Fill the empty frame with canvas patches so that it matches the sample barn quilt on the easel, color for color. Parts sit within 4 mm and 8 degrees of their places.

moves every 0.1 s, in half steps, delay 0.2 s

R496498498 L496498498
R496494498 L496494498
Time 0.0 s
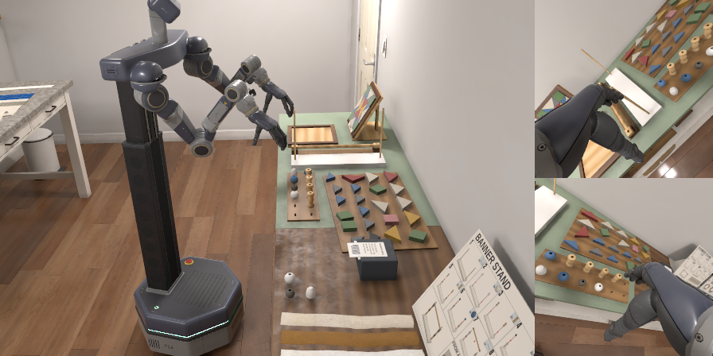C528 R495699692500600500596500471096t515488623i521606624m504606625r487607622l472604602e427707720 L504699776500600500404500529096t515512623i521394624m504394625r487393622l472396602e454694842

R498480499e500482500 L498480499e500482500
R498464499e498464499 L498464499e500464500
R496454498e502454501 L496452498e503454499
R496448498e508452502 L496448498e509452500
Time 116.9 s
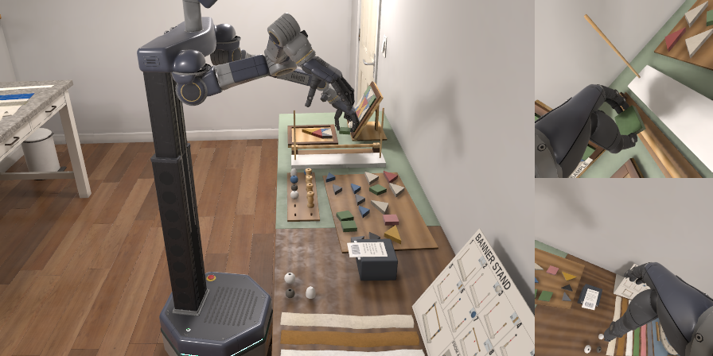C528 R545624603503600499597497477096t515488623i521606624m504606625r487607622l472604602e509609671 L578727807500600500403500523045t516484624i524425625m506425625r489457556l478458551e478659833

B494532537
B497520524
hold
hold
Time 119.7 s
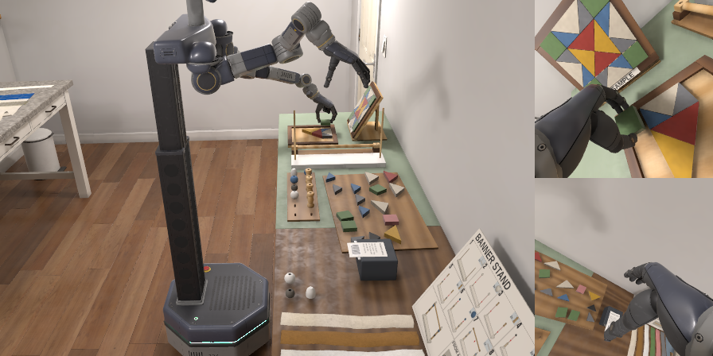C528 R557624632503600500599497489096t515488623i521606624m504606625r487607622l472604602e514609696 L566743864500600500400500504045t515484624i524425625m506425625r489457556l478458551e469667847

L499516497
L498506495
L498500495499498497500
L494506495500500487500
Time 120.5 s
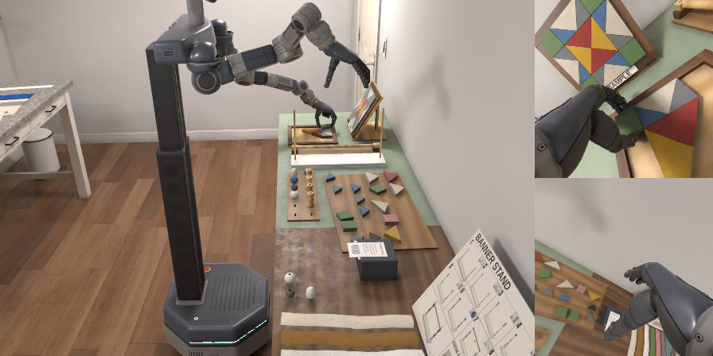C528 R557624632503600500599497489096t515488623i521606624m504606625r487607622l472604602e514609696 L566749863511599500401511504045t515484624i524425625m506425625r489457556l478458551e466674844

hold
Lt499491499i500504500m499505499
Lt500497500i500501500m500502500
Lt500501500i500499500m500499500
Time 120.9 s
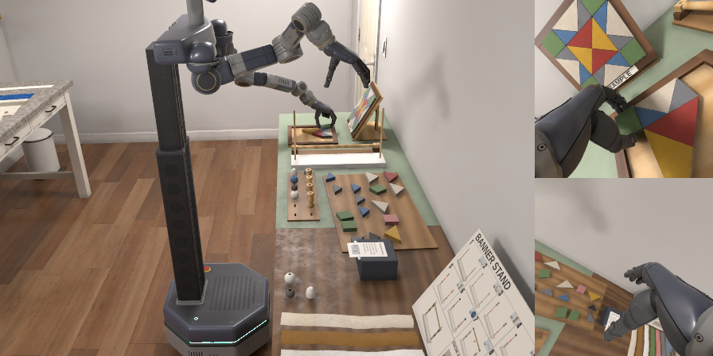C528 R557624631503600500599497489096t515488623i521606624m504606625r487607622l472604602e514609695 L566749863511599499401511504045t515484624i524425625m506425625r489457556l478458551e466674844

Lt501502500i500498500m500498500
Lt500502500i500497500m500497500
Lt500502500
Lt500501500m500498500r500501502l500501501
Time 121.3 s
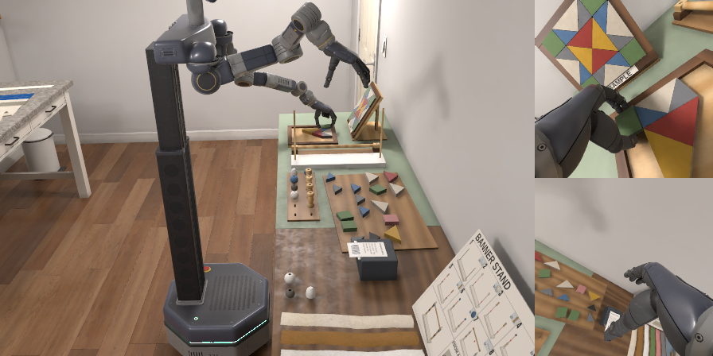C528 R557624632503600500599497489096t515488623i521606624m504606625r487607622l472604602e514609696 L566749863511599499401511504049t515487625i524422625m506422626r489457556l478458551e466674844

Lt500499500r500502504l500502504
Lr501503505l501503504
Lr500501506l501501505
Lr500500504
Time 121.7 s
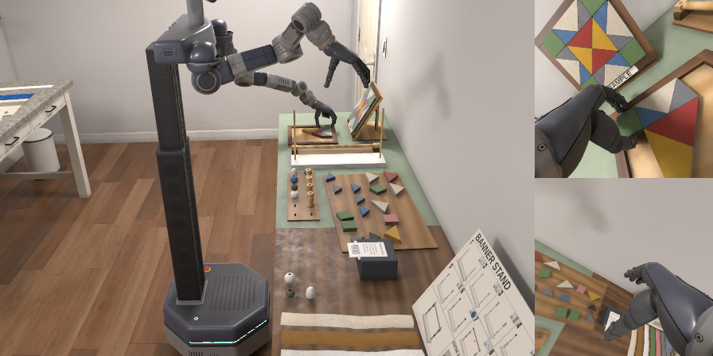C528 R557624631503600500599497489096t515488623i521606624m504606625r487607622l472604602e514609696 L566749863511599500401511504051t515487625i524421625m506420626r490459559l478460554e466674844

Lr500500504l500500502
Li499499500r500500502l500500502
L496498498r500500502
Ll501500502
hold
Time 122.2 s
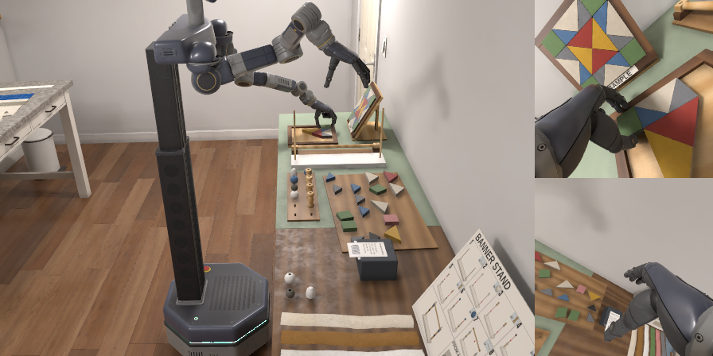C528 R557624631503600500599497489096t515488623i521606624m504606625r487607622l472604602e514609696 L566749863511599499401511504051t515486625i523420625m506420626r490459565l478461558e466674844

hold
L498478499t500495500i500505500m500505500
L500458496e489478521
L507442472500500504500t500495500i500505500m500506500e496460529
L514440442501500512500t500499500i500501500m500501500
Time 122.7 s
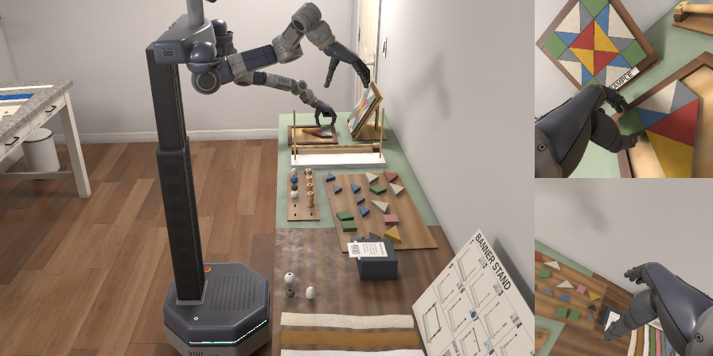C528 R557624632503600500599497489096t515488623i521606624m504606625r487607622l472604602e513610695 L566745863511599500401511504044t515483625i523424625m506424626r490459566l479461559e464672846

L524452409502500514500t500495499i500503500m500503499r500500499l500500499
L532470384500500513500t499498500i500502500m500501500r500501501l500500501
L535478374500498509500t500497500m500503500r500501500l500500501e556474492
L535480374t500501500m500499500r500500501l500500501e555482485
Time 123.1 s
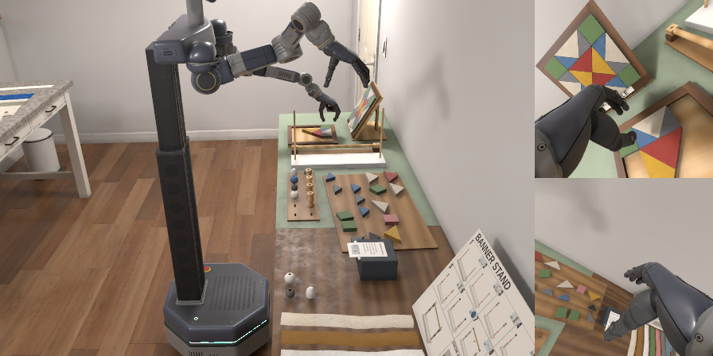C528 R557624632503600500599496489096t515488623i521606624m504606625r487607622l472604602e514610695 L571735845502600500400502504037t515479624i523427625m506427625r490460565l479461559e469663850

L533482373t499500500m500499500e555494476
L531484374498498499500t500501500m500499500e558502467
L531484374e562502458
L531484374498498499500e566502451
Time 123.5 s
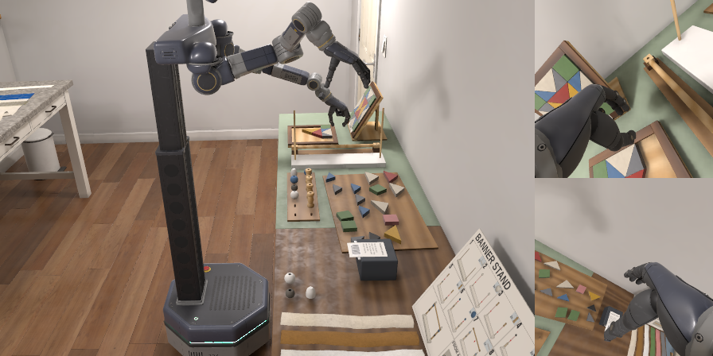C528 R557624631503600500599497489096t515488623i521606624m504606625r487607622l472604602e513610695 L578732821500600501400500503037t515479624i523427625m506427625r490460566l478461560e478661847

L529486373500498500500e567502444
L527486372500498500500e566500437
L520484373e564498432
L511484373500498500500e556496430
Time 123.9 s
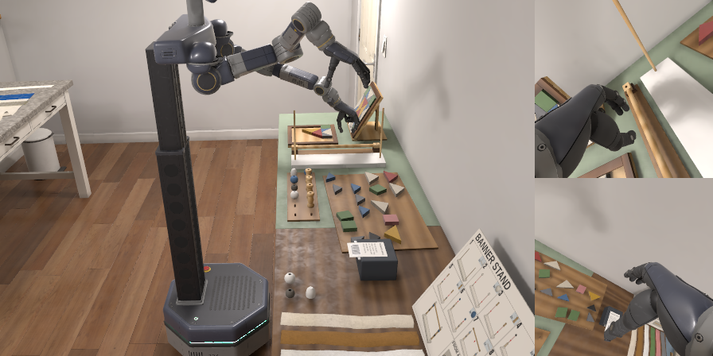C528 R557624631503600500599497489096t515488623i521606624m504606625r487607622l472604602e513610696 L586729789500600500400500502037t515479624i523427625m506427625r490460566l478461560e495661833

L493484373e550498429
L477484374501498498500e539500432
L467484375e535500432
L462484377498498499500e531500431
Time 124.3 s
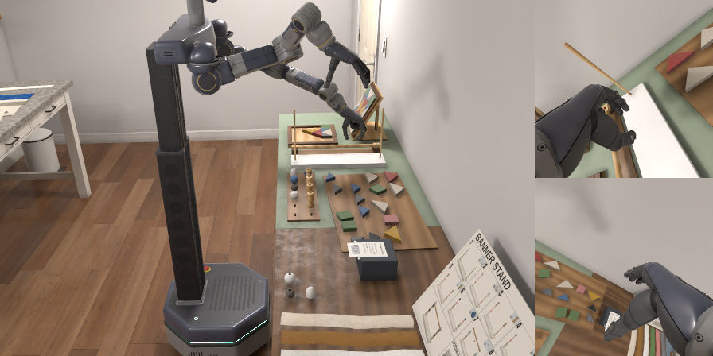C528 R557624631503600500599497489096t515488623i521606624m504606625r487607622l472604602e513609696 L585726760500600501400500500037t515479624i523427625m506427625r490460566l478461560e506660818

L458484380e527500426
L454486380e524498418
L449490380e521498412
L448494381500498500500e515498404
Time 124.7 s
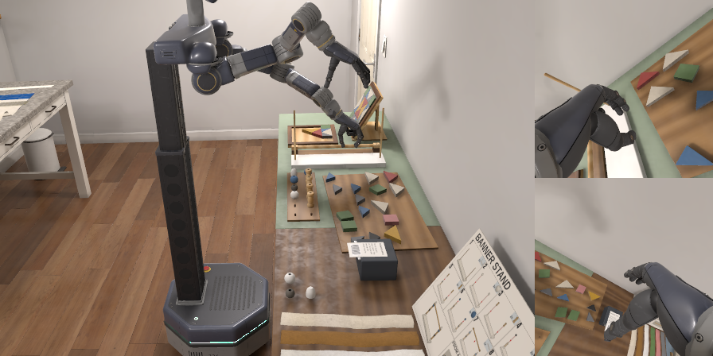C528 R557624631503600500599497489096t515488623i521606624m504606625r487607622l472604602e514609696 L576722733500600500400500499037t515479624i523427625m506427625r490460566l478461560e511660802

L452506383e507500398
L454524389500498500500e497504393
L462560416e482518408
L475590447e472530427
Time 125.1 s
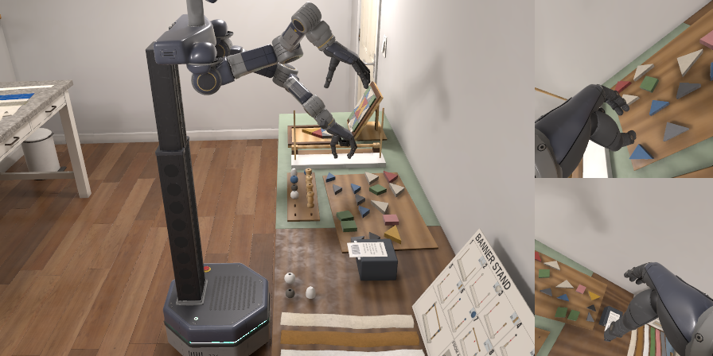C528 R557624631503600500599497489096t515488623i521606624m504606625r487607622l472604602e513610696 L565725707500600500400500498037t515479624i523427625m506427625r490460566l478461560e513660780

L487592478e472532450
L495572497e478526468
L499540506
hold
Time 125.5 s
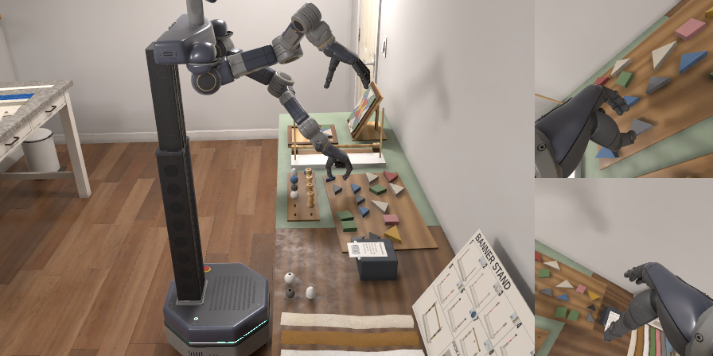C528 R557624631503600500599497489096t515488623i521606624m504606625r487607622l472604602e514609696 L562743699500600501400500497037t515479624i523427625m506427625r490460566l478461560e507666768

hold
hold
hold
hold
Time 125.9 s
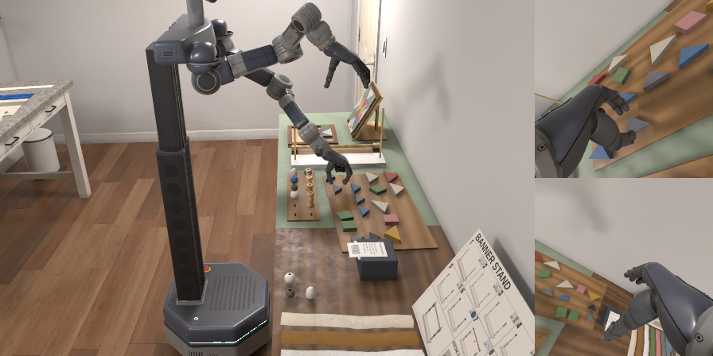C528 R557624631503600500599497489096t515488623i521606624m504606625r487607622l472604602e514609696 L562745699500600500400500497037t515479624i523427625m506427625r490460566l478461560e506667768

L498500504
L499500506
hold
hold
L496498503
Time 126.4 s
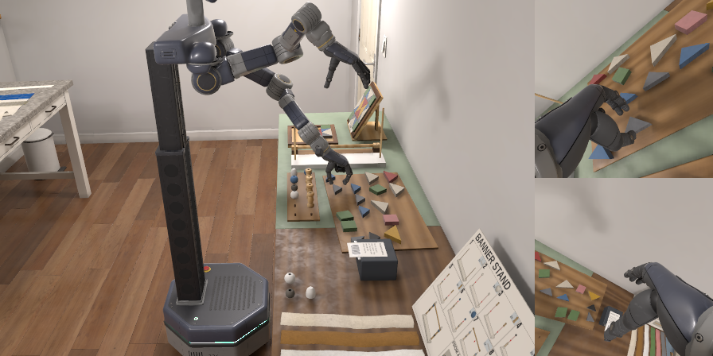C528 R557624631503600500599497489096t515488623i521606624m504606625r487607622l472604602e514609696 L562745700500600500400500497037t515479624i523427625m506427625r490460566l478461560e506667768

hold
L496504503
L495516502500498500500
L495524502
L496522500
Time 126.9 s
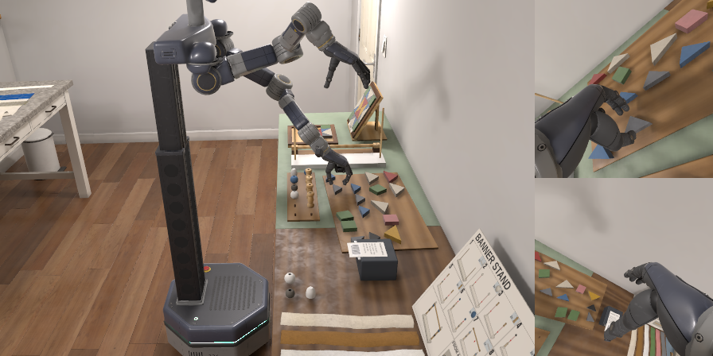C528 R557624631503600500599497489096t515488623i521606624m504606625r487607622l472604602e514609696 L562747700500600500400500497037t515479624i523427625m506427625r490460566l478461560e506668768

L497516501
L496510503
L496504503
hold
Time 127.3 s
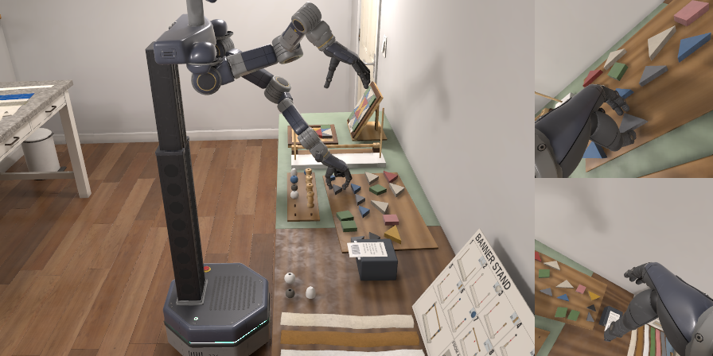C528 R557624631503600500599497489096t515488623i521606624m504606625r487607622l472604602e514609696 L562751699500600500400500497037t515479624i523427625m506427625r490460566l478461560e504669766

hold
Lt500497500i500503500m500503500
Lt500495500i500505500m500505500
Lt500495500m500505500
Lt500496500i500505500m500505500
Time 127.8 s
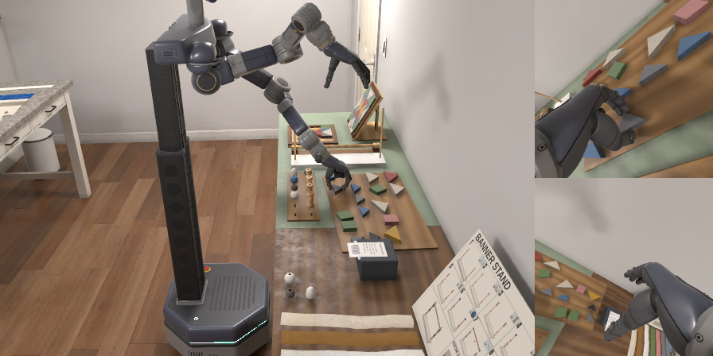C528 R557624631503600500599497489096t515488623i521606624m504606625r487607622l472604602e514609696 L562751699500600500400500497032t515477624i523430625m506430625r490460566l478461560e504669765

Lt500496500i500505500m500505500
Lt500501500i500505500m500505500
Lt500497499i500501499m500501499
Lt500492498i500502499m500502499r500500498l500500498
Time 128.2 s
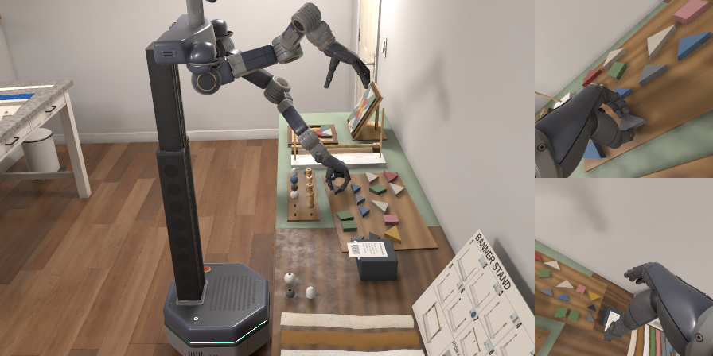C528 R557624631503600500599497489096t515488623i521606624m504606625r487607622l472604602e514609696 L562751699500600500400500497025t515475625i524435626m506435626r490460566l478461560e504669766

Lt501486497i500503499m500503498r500500497l501500497
Lr500500497
Li499506499m500506498r500500497l501499497
Lr500500497
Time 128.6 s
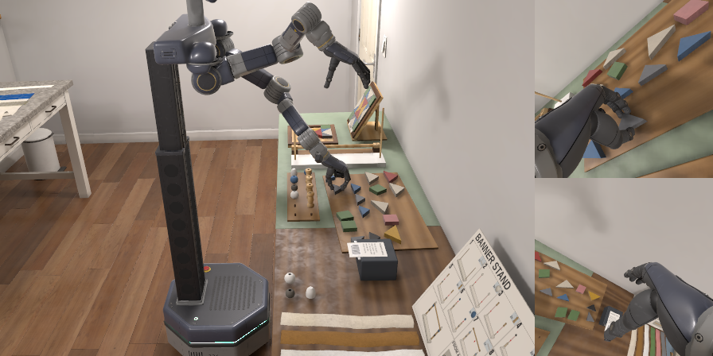C528 R557624631503600500599497489096t515488623i521606624m504606625r487607622l472604602e514609696 L562751699500600500400500497023t515472624i524434625m506434625r490460564l479461557e504669765

Lr500500497l500500498
Li499506498r500500497l500500498
hold
Lr500499497l500499498
L498482504
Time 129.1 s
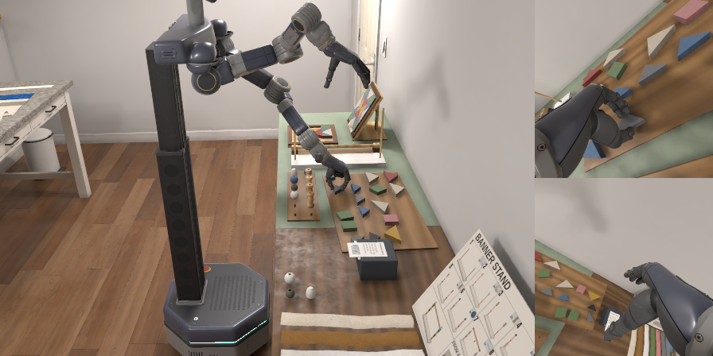C528 R557624631503600500599497489096t515488623i521606624m504606625r487607622l472604602e514609696 L562751699500600500400500497023t515473624i524435625m506435625r490460560l479460554e504669766

L497460505
L498436517r500499498l500499498
L499422538500498500500e530476560
L500428574e528480591
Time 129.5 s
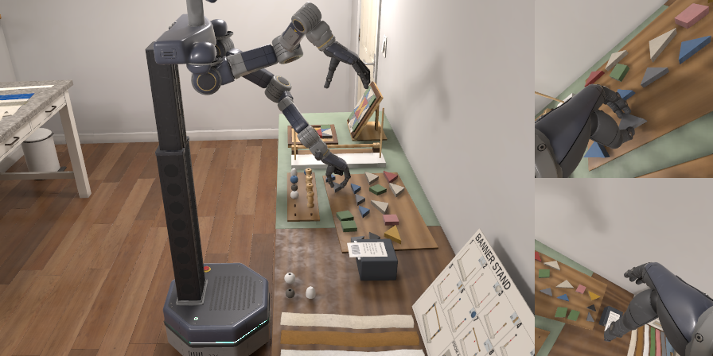C528 R557624631503600500599497489096t515488623i521606624m504606625r487607622l472604602e514609696 L561745700500600500400500497023t515473624i524435625m506435625r490459557l478459552e507668771

L502444606500498500500r499498499e513490615
L501456624499498502500e498498623
L501462629499498502500e488496620
L500466628502496501500e479490615
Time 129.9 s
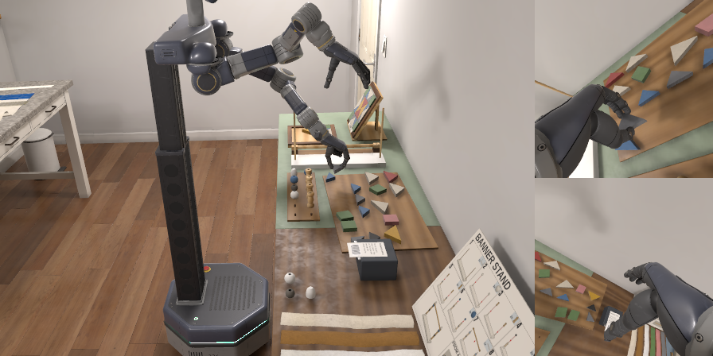C528 R557624631503600500599497489096t515488623i521606624m504606625r487607622l472604602e514609696 L562731718501600500400501495023t515473624i524435625m506435625r490457556l478458551e510665795

L500466628e469488610
L500468628e460486605
L501468629499498502500e453482600
L501468626499496502500e449478591
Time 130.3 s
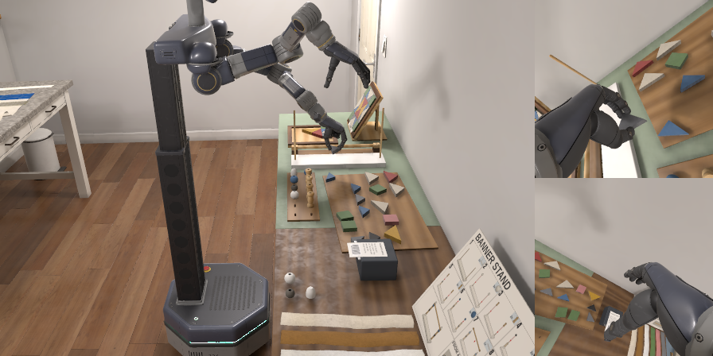C528 R557624631503600500599497489096t515488623i521606624m504606625r487607622l472604602e513609695 L563723746501600500400501493023t515473624i524435625m506435625r490457556l478458551e503663820

L501468624e446476580
L501474604502498501500e452478563
L499480576e465482543
L499488542
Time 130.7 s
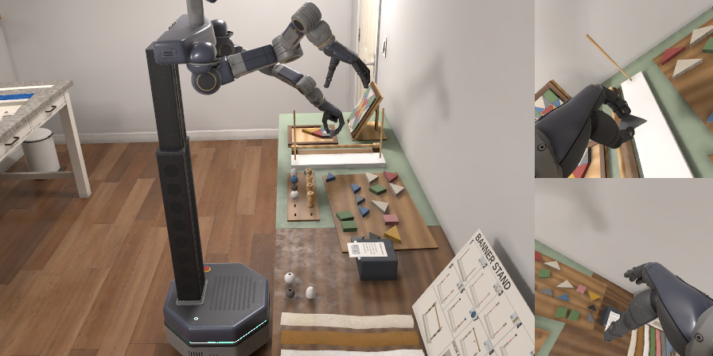C528 R557624631503600500599497489096t515488623i521606624m504606625r487607622l472604602e513609695 L564717774500600500400500491023t515473624i524435625m506435625r490457556l478458551e492658839

hold
hold
hold
hold
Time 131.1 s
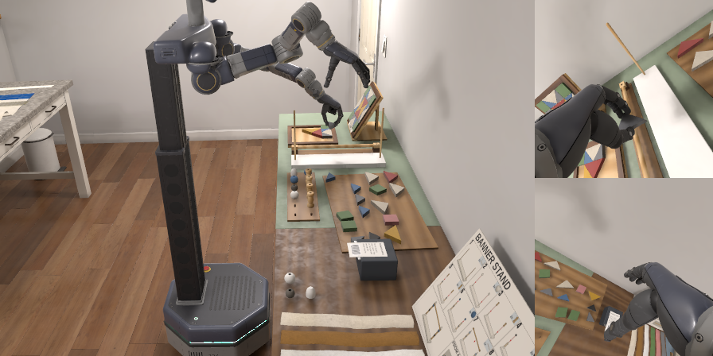C528 R557624631503600500599497489096t515488623i521606624m504606625r487607622l472604602e513609695 L564715782500600500400500491023t515473624i524435625m506435625r490457556l478458551e489656842

hold
hold
L496500498
hold
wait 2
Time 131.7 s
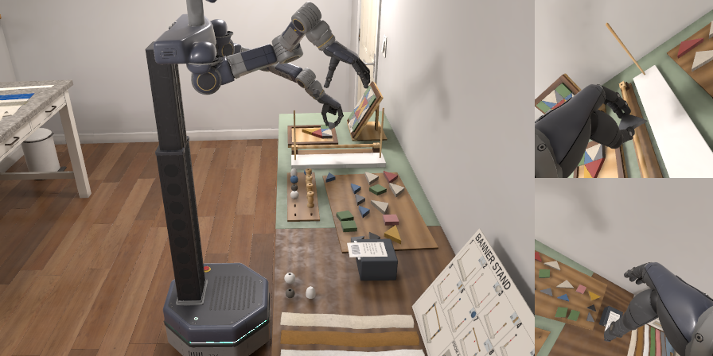C528 R557624631503600500599497489096t515488623i521606624m504606625r487607622l472604602e513609696 L564715782500600500400500491023t515473624i524435625m506435625r490457556l478458551e489657842

B499501499
Lt502489497 B498504497
B496509494
B493514489
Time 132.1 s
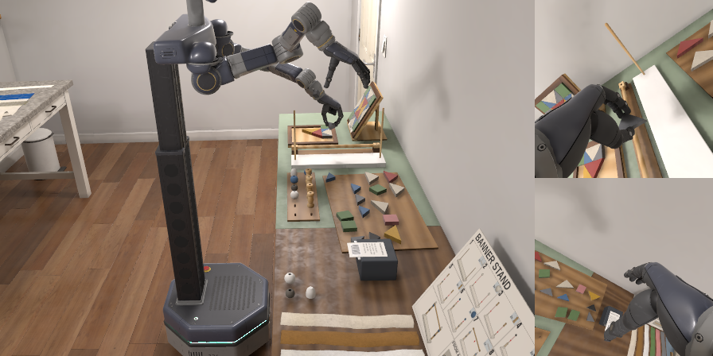C528 R557624631503600500599497488096t515488623i521606624m504606625r487607622l472604602e513609696 L564715781500600500400500491023t516473624i524435625m506435625r490457556l478458551e489657842

B490518485
B487523482
B485527479
B483531475
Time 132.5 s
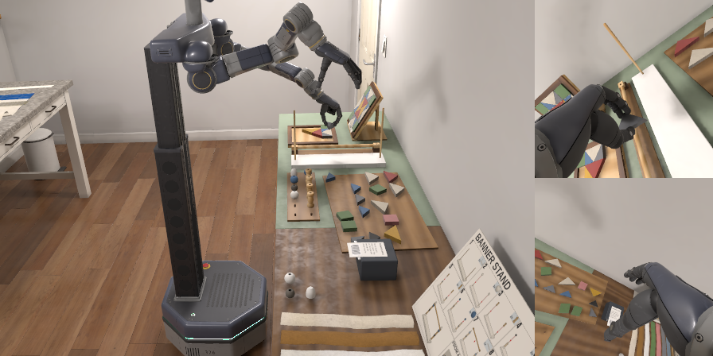C528 R548624633503600500599497484096t515488623i521606624m504606625r487607622l472604602e507609700 L562715783500600500400500495023t516473624i524435625m506435625r490457556l478458551e489657847

B481536471
B480540468
B478543466
B476547463
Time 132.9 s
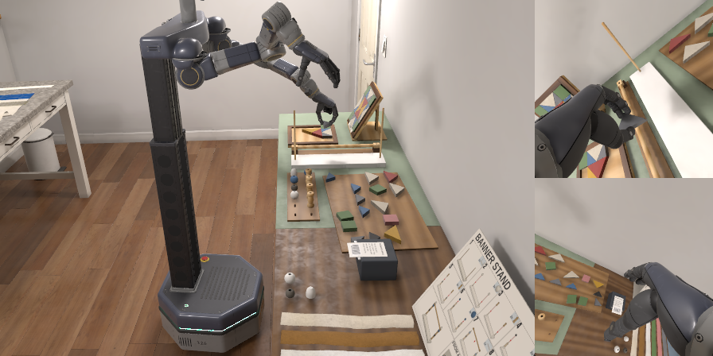C528 R531624639503600499597497475096t515488623i521606624m504606625r487607622l472604602e496609709 L558715787500600500400500504023t516473624i524435625m506435625r490457556l478458551e491657857

B474550460
L496498503 B473553458
B472556456
B471558454
